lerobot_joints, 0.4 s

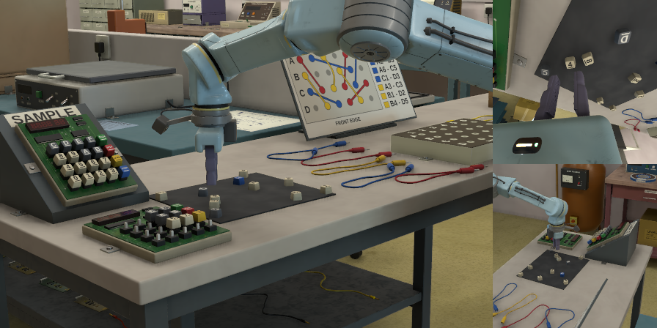R joints 25 68 -63 73 35 87 111, 436 -509 922, 1 0 -100, -71 -71 -1, 24. Torso joints 543. Camera 1334 548 1259, -66 -71 -23, -73 68 -2
{"j1.pos": 25.2, "j2.pos": 68.2, "j3.pos": -63.5, "j4.pos": 73.1, "j5.pos": 35.5, "j6.pos": 87.1, "j7.pos": 110.8, "grip.pos": 33, "t1.pos": 542.8}

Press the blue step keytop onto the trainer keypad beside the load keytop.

{"j1.pos": 34.8, "j2.pos": 72.3, "j3.pos": -68.7, "j4.pos": 74.1, "j5.pos": 40.6, "j6.pos": 89.9, "j7.pos": 122.3, "grip.pos": 33, "t1.pos": 542.7}
